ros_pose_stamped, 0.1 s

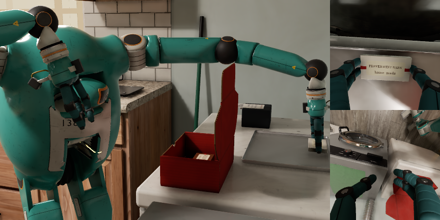R 399 -115 205, 24 26 -94, -80 59 -4, 37, tips 0 -28 145, 12 27 146, -12 27 146. L 514 648 34, 8 7 -99, 58 -82 -1, 105, tips 0 62 146, 12 -60 147, -12 -59 146. Base. Camera 1234 -485 435, -79 57 -23, 59 81 -1
right_pose: {position: {x: 0.3993, y: -0.1147, z: 0.2053}, orientation: {x: -0.447, y: 0.877, z: 0.062, w: 0.168}}
right_gripper: {position: 0.0371}
right_thumb: {thumb_x: 0.0000, thumb_y: -0.0275, thumb_z: 0.1450}
right_index: {index_x: 0.0115, index_y: 0.0267, index_z: 0.1462}
right_middle: {middle_x: -0.0115, middle_y: 0.0267, middle_z: 0.1462}
left_pose: {position: {x: 0.5145, y: 0.6476, z: 0.0339}, orientation: {x: -0.952, y: -0.303, z: -0.051, w: 0.020}}
left_gripper: {position: 0.1046}
left_thumb: {thumb_x: 0.0000, thumb_y: 0.0623, thumb_z: 0.1457}
left_index: {index_x: 0.0115, index_y: -0.0595, index_z: 0.1474}
left_middle: {middle_x: -0.0115, middle_y: -0.0594, middle_z: 0.1465}
base: {forward: 0.0000, left: 0.0000, turn_left: 0.000}

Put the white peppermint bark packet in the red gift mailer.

right_pose: {position: {x: 0.3988, y: -0.1152, z: 0.2055}, orientation: {x: -0.447, y: 0.877, z: 0.062, w: 0.168}}
right_gripper: {position: 0.0374}
right_thumb: {thumb_x: 0.0000, thumb_y: -0.0278, thumb_z: 0.1451}
right_index: {index_x: 0.0115, index_y: 0.0269, index_z: 0.1461}
right_middle: {middle_x: -0.0115, middle_y: 0.0269, middle_z: 0.1461}
left_pose: {position: {x: 0.5040, y: 0.6412, z: 0.0570}, orientation: {x: -0.949, y: -0.302, z: -0.084, w: 0.034}}
left_gripper: {position: 0.0900}
left_thumb: {thumb_x: 0.0000, thumb_y: 0.0455, thumb_z: 0.1478}
left_index: {index_x: 0.0115, index_y: -0.0470, index_z: 0.1482}
left_middle: {middle_x: -0.0115, middle_y: -0.0446, middle_z: 0.1475}
